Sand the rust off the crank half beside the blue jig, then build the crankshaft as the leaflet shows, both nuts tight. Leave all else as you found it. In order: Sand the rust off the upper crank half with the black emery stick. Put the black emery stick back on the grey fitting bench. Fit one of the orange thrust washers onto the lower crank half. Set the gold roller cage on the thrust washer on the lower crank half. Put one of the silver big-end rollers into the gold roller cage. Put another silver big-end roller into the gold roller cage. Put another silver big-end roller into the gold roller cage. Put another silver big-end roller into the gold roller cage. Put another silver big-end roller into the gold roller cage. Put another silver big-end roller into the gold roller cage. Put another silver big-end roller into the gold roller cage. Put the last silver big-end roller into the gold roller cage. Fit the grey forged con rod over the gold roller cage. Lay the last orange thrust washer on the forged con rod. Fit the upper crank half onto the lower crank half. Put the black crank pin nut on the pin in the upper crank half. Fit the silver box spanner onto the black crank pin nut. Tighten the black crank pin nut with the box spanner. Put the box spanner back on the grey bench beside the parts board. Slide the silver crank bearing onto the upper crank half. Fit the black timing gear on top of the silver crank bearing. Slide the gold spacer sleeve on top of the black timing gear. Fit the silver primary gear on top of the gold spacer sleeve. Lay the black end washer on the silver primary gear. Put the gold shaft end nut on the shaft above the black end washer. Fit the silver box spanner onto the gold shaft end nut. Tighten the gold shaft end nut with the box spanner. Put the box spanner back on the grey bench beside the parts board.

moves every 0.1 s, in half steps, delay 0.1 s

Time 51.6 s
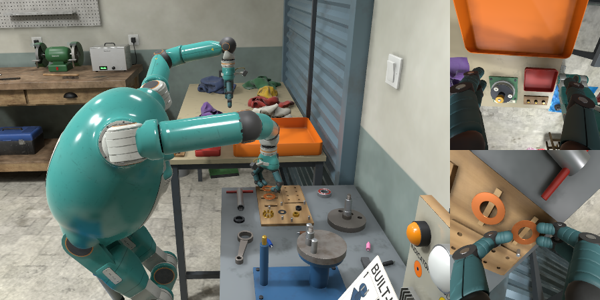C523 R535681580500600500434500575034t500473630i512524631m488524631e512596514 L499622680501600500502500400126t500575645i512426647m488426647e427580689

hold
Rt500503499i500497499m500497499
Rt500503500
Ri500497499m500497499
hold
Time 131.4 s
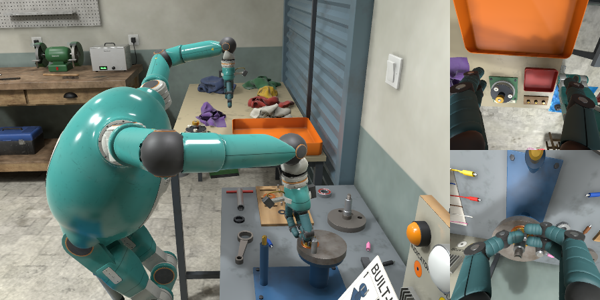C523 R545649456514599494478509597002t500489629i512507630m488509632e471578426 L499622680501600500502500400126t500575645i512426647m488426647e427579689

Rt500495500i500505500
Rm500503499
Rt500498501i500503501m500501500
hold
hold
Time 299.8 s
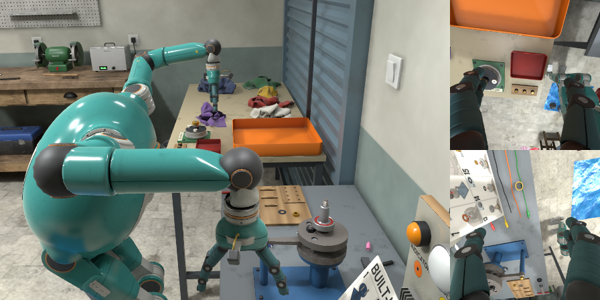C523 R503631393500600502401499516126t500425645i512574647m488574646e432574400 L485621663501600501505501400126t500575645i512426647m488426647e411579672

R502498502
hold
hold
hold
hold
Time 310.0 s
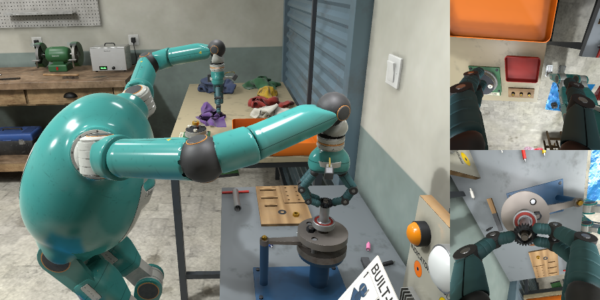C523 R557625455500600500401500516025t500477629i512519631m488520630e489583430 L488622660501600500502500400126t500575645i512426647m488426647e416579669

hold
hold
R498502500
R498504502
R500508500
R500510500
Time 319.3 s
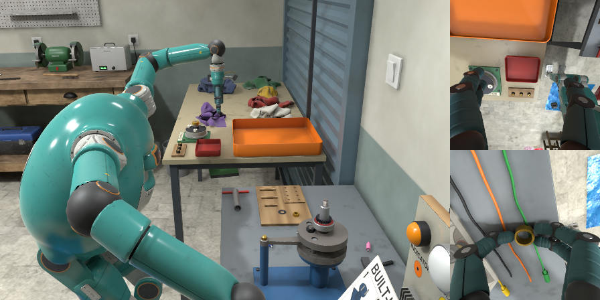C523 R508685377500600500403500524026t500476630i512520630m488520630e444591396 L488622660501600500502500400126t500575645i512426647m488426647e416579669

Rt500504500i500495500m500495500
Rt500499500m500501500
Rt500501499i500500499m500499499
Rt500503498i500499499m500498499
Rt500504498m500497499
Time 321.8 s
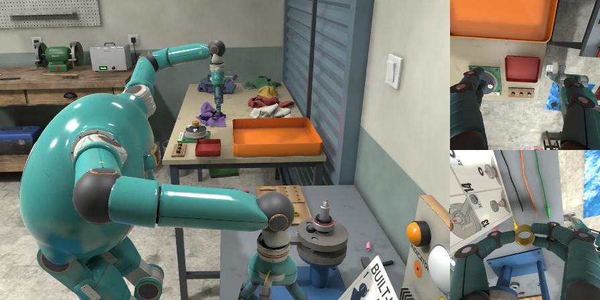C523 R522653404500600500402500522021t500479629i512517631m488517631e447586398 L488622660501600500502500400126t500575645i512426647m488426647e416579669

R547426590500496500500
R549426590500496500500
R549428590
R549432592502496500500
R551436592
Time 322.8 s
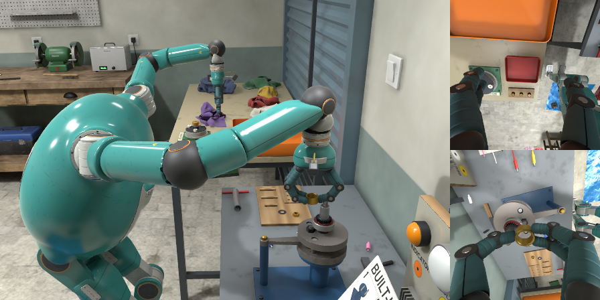C523 R549619452500600500401500516021t500479629i512517631m488517631e482583422 L488622660501600500502500400126t500575645i512426647m488426647e416579669

R523494540
R512498523
R505500508
hold
hold
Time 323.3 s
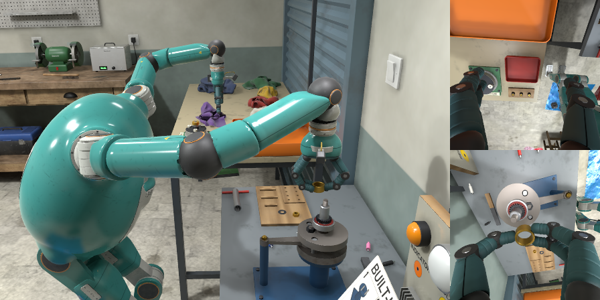C523 R553618460500600500401500516021t500479629i512517631m488517631e488582430 L488622660501600500502500400126t500575645i512426647m488426647e416579669

R507502492502500502500
R513504483502500504500
R518510477502500506500
R518514479501498508500
R511520487
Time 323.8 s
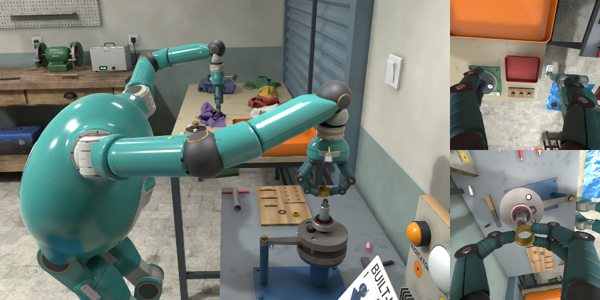C523 R556619456496600502401496516021t500479629i512517631m488517631e490582432 L488622660501600500502500400126t500575645i512426647m488426647e416579669

R504524496
R500522498t500504499i500495497
R498516498
R500508500
hold
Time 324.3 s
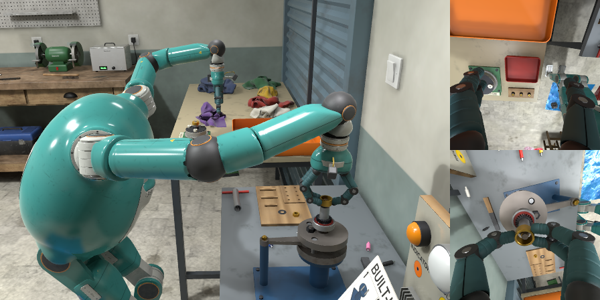C523 R557624455495600502401495515021t500479630i512516630m488517631e491585433 L488622660501600500502500400126t500575645i512426647m488426647e416579669

hold
hold
R498502500
R498504500
R500506500
R500508500
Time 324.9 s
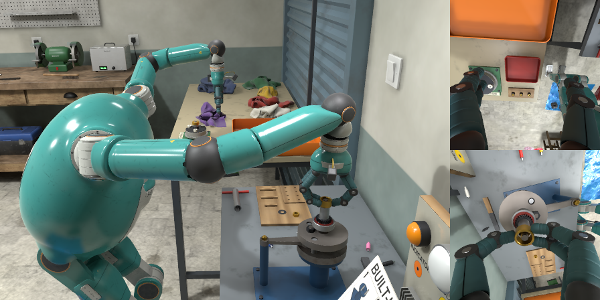C523 R557625455495600502401495515021t500478630i512516630m488517631e490585433 L488622660501600500502500400126t500575645i512426647m488426647e416579669

R500512500
R500512500
R500510498
R500510498
R500512500
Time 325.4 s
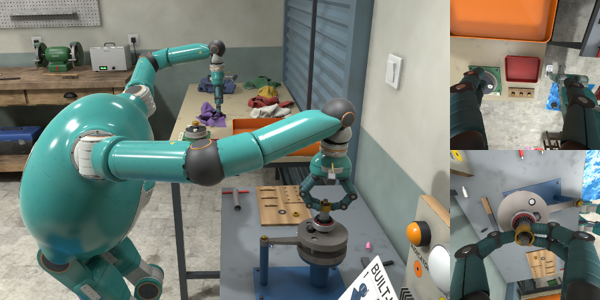C523 R557628455495600502401495515021t500478630i512516630m488517631e490586432 L488622660501600500502500400126t500575645i512426647m488426647e416579669

R500512500
R500510498
R500510498
R500512498
R502512498
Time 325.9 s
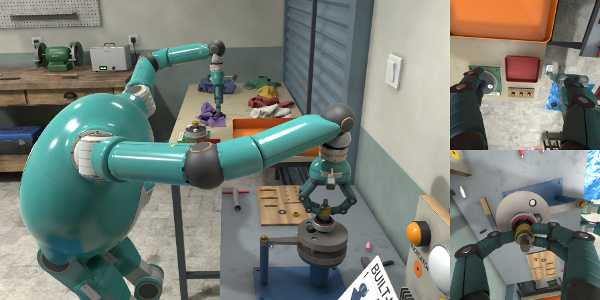C523 R557631455495600502401495515021t500478630i512516630m488517631e490588431 L488622660501600500502500400126t500575645i512426647m488426647e416579669

R502512498
R500512498500502500500
R500510498
R502508498
hold
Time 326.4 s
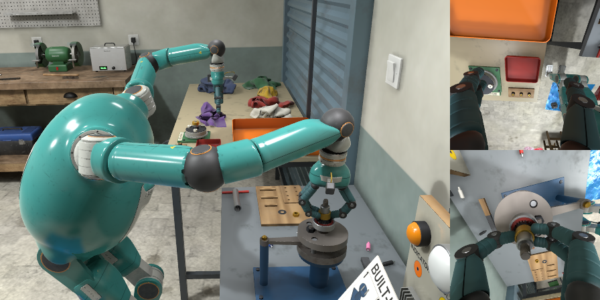C523 R557633455495600502401495516021t500479630i512516630m488517631e490589431 L488622660501600500502500400126t500575645i512426647m488426647e416579669

hold
R500506498
R502500500
hold
hold
R500502498
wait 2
Ri500496498m500495498
Rt500502499i500498499m500498499
Rt500499500i500501500m500501500
Rt500498500i500502500m500502500
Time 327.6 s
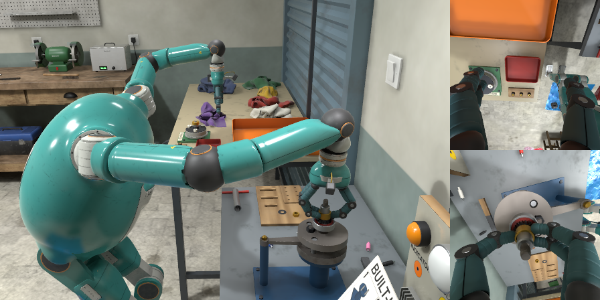C523 R557633455495600502401495516021t500479630i512517630m488517631e490589431 L488622660501600500502500400126t500575645i512426647m488426647e416579669

Rt500497500i500503500m500503500
Rt500496500i500504500m500504500
Rt500495500i500507500m500508500
Rt500497500
Rm500504500
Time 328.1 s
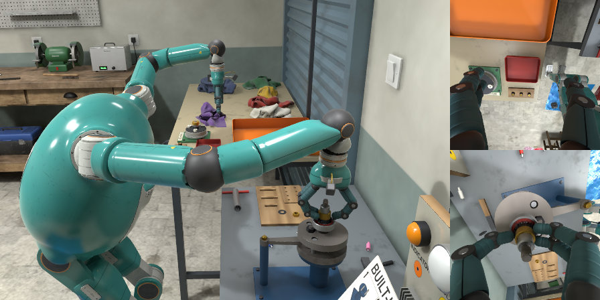C523 R557634455495600502401495516030t500474630i512521630m488522631e490589431 L488622660501600500502500400126t500575645i512426647m488426647e416579669

hold
Ri500501501
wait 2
R500488500
R500474502
R502470522500502500500
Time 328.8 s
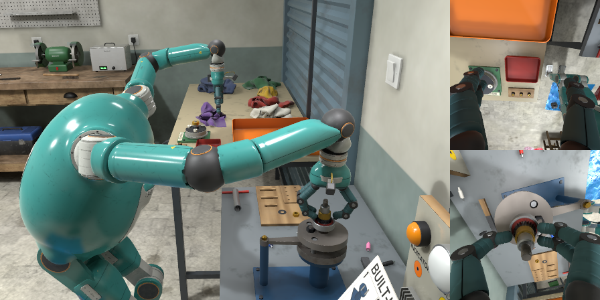C523 R557633455495600502401495516036t500472630i512526631m488526631e490589431 L488622660501600500502500400126t500575645i512426647m488426647e416579669

R504474552500506500500
R504502575500512498500
R506540581498516498500
R504568577498518498500
R505578573500520498500
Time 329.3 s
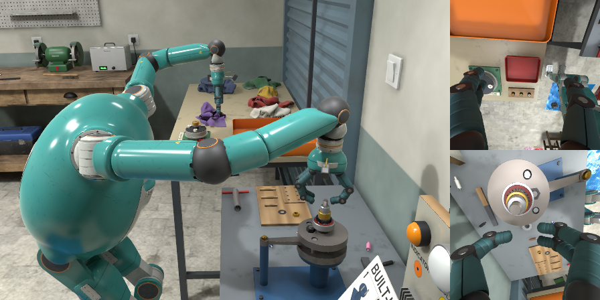C523 R558632469496600502403496524036t500472630i512526631m488526631e494588437 L488622660501600500502500400126t500575645i512426647m488426647e416579669

R503584564500522498500
R504590558498520498500
R502594548498518498500
R501596542500518498500
R502584528500514498500
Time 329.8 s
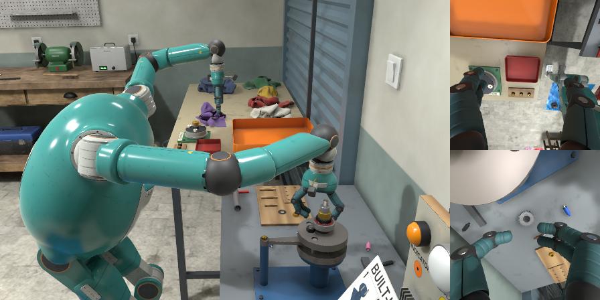C523 R559655486498600501409498541036t500472630i512526631m488526631e498600444 L488622660501600500502500400126t500575645i512426647m488426647e416579669

R501564518500508498500
R499538508500504498500
R500516502
hold
hold
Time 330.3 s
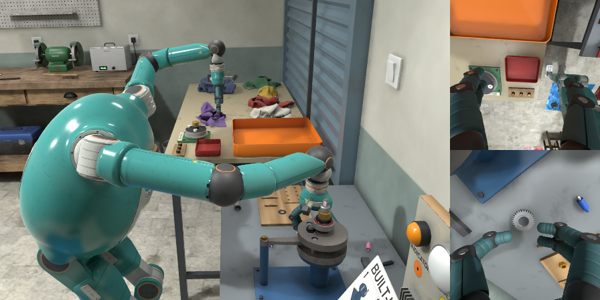C523 R559670490500600501412499548036t500472630i512526631m488526631e498607447 L488622660501600500502500400126t500575645i512426647m488426647e416579669

R502518498t500499500i500502500m500501500
R502536498t500494501i500507501m500507501
R502548498
R502548498
R500542498
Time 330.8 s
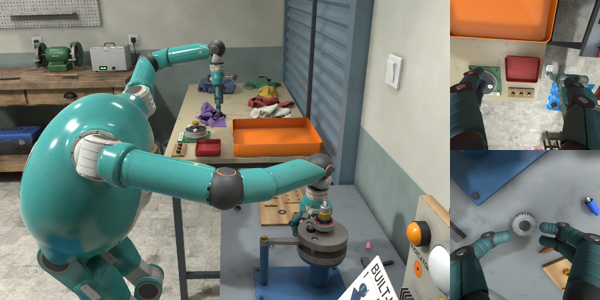C523 R560676490500600501412499548045t500468630i512530632m488530632e498610448 L488622660501600500502500400126t500575645i512426647m488426647e416579669

R500532500
R500522500
R500516500
hold
hold
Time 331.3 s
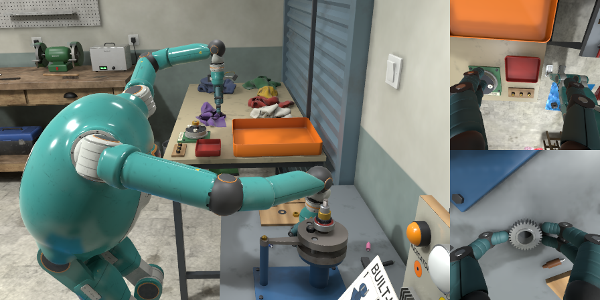C523 R560684490500600501412499548048t500467631i512532632m488533632e498614449 L488622660501600500502500400126t500575645i512426647m488426647e416579669

hold
Rt500504499i500496499m500495499
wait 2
Rt500504499i500494499m500494499
Rt500507500
Rt500501500i500495500m500499500
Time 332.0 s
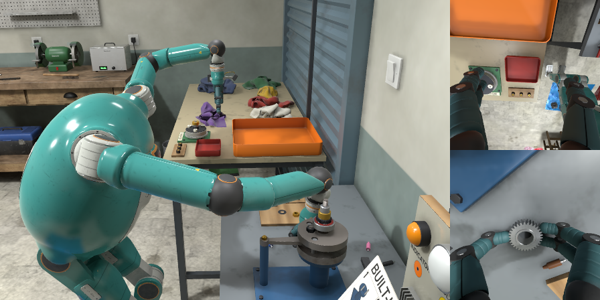C523 R560685490500600501412499548040t500470630i512528631m488528631e498614449 L488622660501600500502500400126t500575645i512426647m488426647e416579669

Rt500502499i500499499m500498499
Rt500506497i500496498m500495498
Rt500510496i500494497m500492497
Rt500510496i500493497m500492497
Ri500492497m500492497
hold
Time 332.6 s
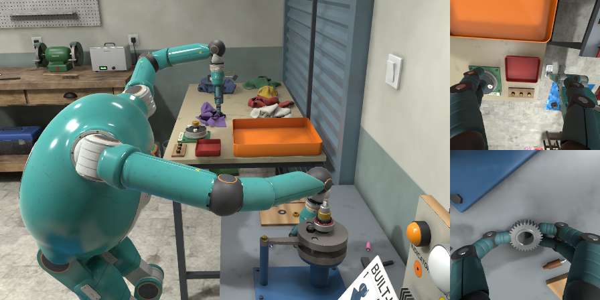C523 R560685490500600501412499548037t500473629i512526630m488527631e498614449 L488622660501600500502500400126t500575645i512426647m488426647e416579669

hold
R500486500
R500468500
R500434500
R500404498
R502386496
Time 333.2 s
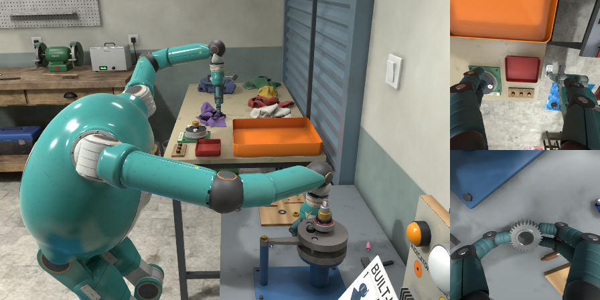C523 R560678490500600501412499548037t500473629i512526630m488527631e498611448 L488622660501600500502500400126t500575645i512426647m488426647e416579669

R498386494
R499386490
R499386488
R499388484
R498388478
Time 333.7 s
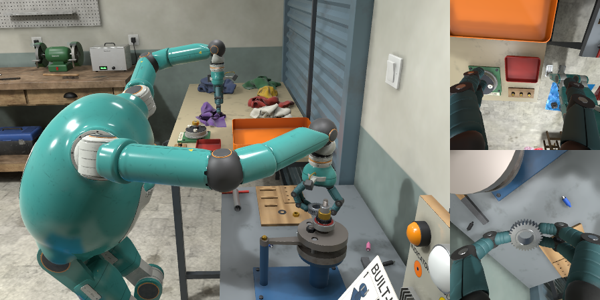C523 R560647488500600501412500548037t500473629i512526630m488527631e498596446 L488622660501600500502500400126t500575645i512426647m488426647e416579669

R498392468
R497398460
R496418444
R495442431e478462472
R493476429e479472464
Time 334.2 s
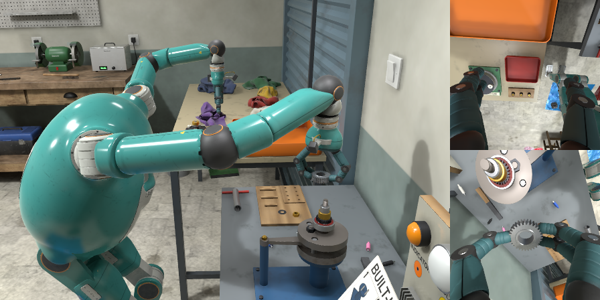C523 R559619478500600501412500548037t500473629i512526630m488527631e496582444 L488622660501600500502500400126t500575645i512426647m488426647e416579669

R495498435e481490464
R496512452e484504469
R498510470
R499506486
hold
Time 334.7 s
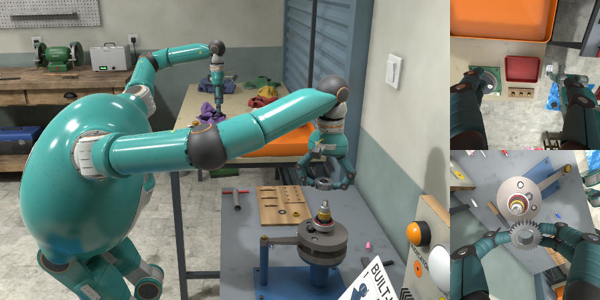C523 R558618463500600501412499548037t500473629i512526630m488527631e491580436 L488622660501600500502500400126t500575645i512426647m488426647e416579669

hold
R499502490
R500504476
R499506466502500502500
R499510466
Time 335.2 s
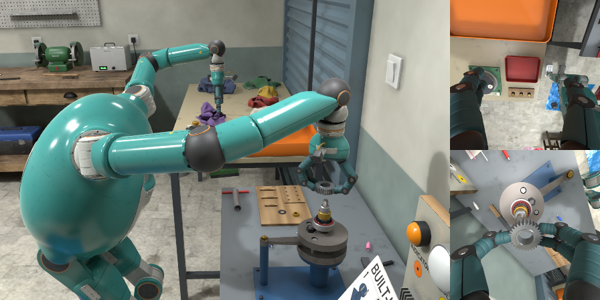C523 R557618459499600501412499548037t500473629i512526630m488527631e490580435 L488622660501600500502500400126t500575645i512426647m488426647e416579669

R500518476
R499524490
R498524498
R500516500
R500508502
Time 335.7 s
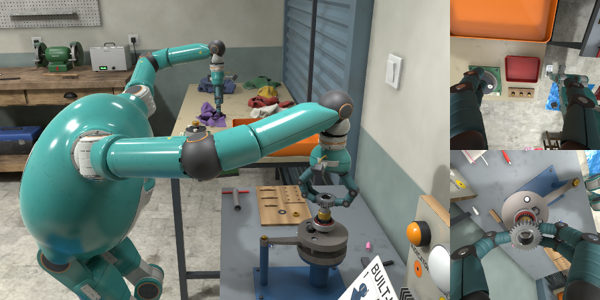C523 R557624455499600501412498548037t500473629i512526630m488527631e489583431 L488622660501600500502500400126t500575645i512426647m488426647e416579669

hold
R500500500
hold
hold
R500502500
R500504500
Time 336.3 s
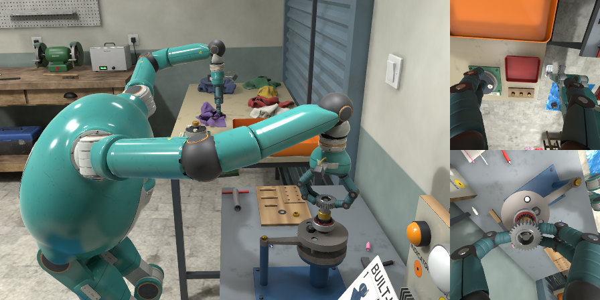C523 R557625455499600501412498548037t500473629i512526630m488527631e489583431 L488622660501600500502500400126t500575645i512426647m488426647e416579669

R500506500
R500508500
R498510500
R498510500
R500508500
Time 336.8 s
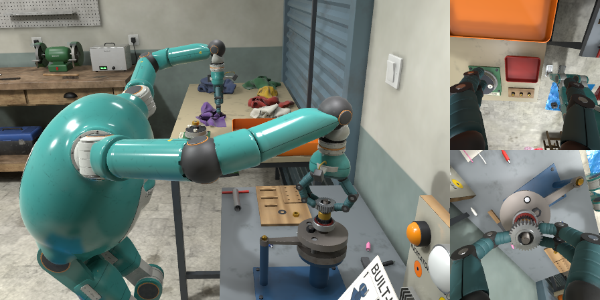C523 R557627455499600501412498548037t500473629i512526630m488527631e489584430 L488622660501600500502500400126t500575645i512426647m488426647e416579669

R500508500
R500510500
R500510500
R500508500
hold
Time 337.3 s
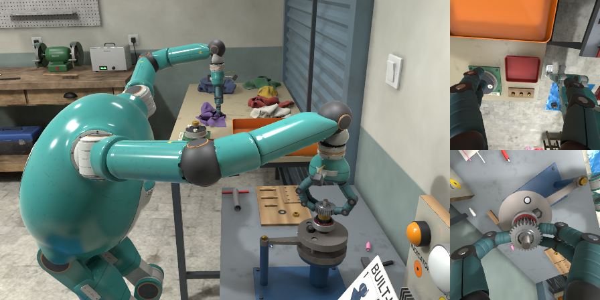C523 R557629455499600501412498548037t500473629i512526630m488527630e489585430 L488622660501600500502500400126t500575645i512426647m488426647e416579669

R500506498
R500500500
hold
R500500500
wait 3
Rt500506498i500496499m500495499
Rt500501500i500499500m500499500
Rt500499500i500501500m500501500
Rt500497500i500502500m500503500
Rt500496500i500504500m500504500
Rt500495502i500506503m500506503
Rt500495503i500506503
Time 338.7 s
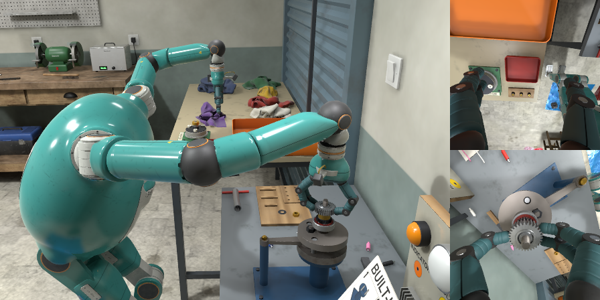C523 R557629455499600501412498548042t500470630i512528630m488529631e489585430 L488622660501600500502500400126t500575645i512426647m488426647e416579669

Rt500497502m500503502
R500494500
R500480500
R497470516500498500500
R492476558500492500500
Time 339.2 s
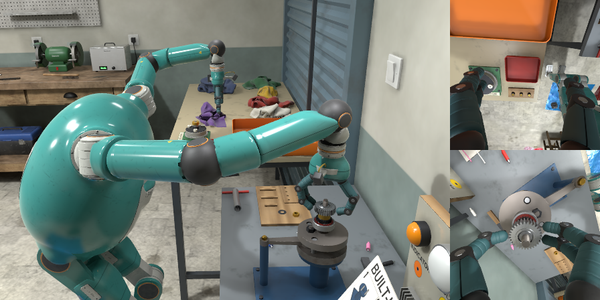C523 R557627455499600501412498548051t500465632i512534633m488534633e489584430 L488622660501600500502500400126t500575645i512426647m488426647e416579669

R487494593500484500500
R486522607500478500500
R486546609500474500500
R484558607500470500500
R484562605500468498500
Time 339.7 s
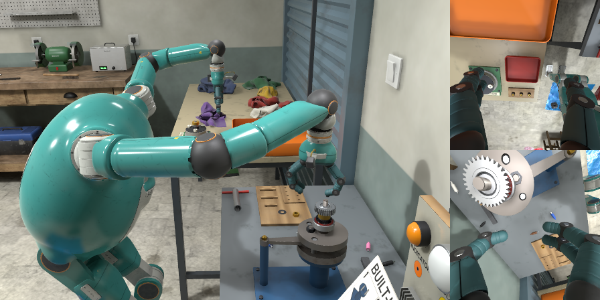C523 R554629478499600501406498534051t500465632i512534633m488534633e493586437 L488622660501600500502500400126t500575645i512426647m488426647e416579669

R486564603500466498500
R486566601500466500500
R484566601500466500500
R485568599502466498500
R486566601502468498500
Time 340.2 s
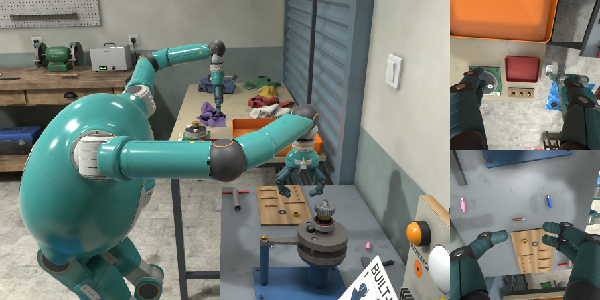C523 R550647506499600500400499503052t500465632i512534633m488534633e500594451 L488622660501600500502500400126t500575645i512426647m488426647e416579669

R486564601500472498500
R484562603500474500500
R487556595500478500500
R488540577500486498500
R492522554500492498500
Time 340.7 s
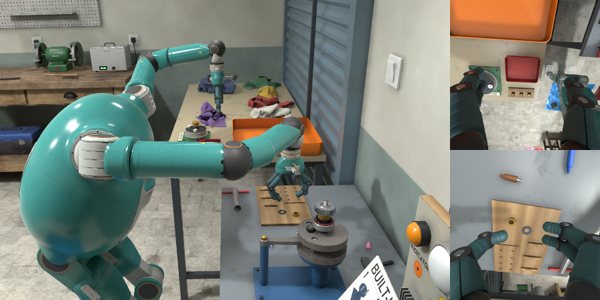C523 R546664533499600500403499477052t500465632i512534633m488534633e503603472 L488622660501600500502500400126t500575645i512426647m488426647e416579669

R496508526
hold
hold
hold
hold
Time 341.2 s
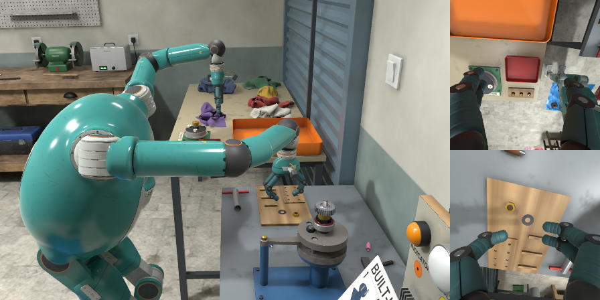C523 R545667540500600500404500473052t500465632i512534633m488534633e503605479 L488622660501600500502500400126t500575645i512426647m488426647e416579669

R498518500t500506497i500495497m500495497
R494538500
R492552501500498500500
R494552502t500501499i500496499m500496499
R496546502t500502500i500499500m500499500
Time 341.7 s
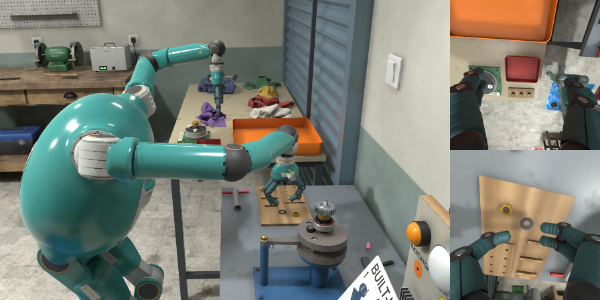C523 R544674540500600500404500473042t500470629i512530631m488529631e503608479 L488622660501600500502500400126t500575645i512426647m488426647e416579669

R498532500i500497500m500498500
R500522500
R500514500
R500508500m500499500
hold
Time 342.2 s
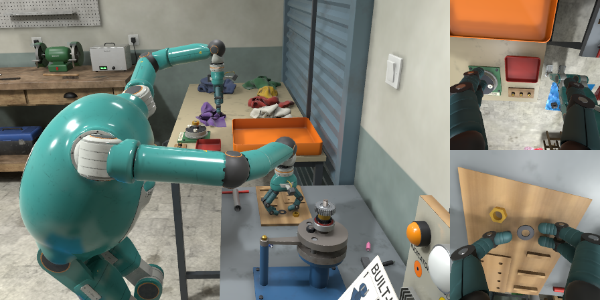C523 R544682541500600500404500472037t500472629i512527630m488527630e502613479 L488622660501600500502500400126t500575645i512426647m488426647e416579669

hold
Rt500504500i500495500m500495500
hold
Rt500504500i500495500m500495500
Rt500503500i500495500m500495500
Ri500495500m500495500
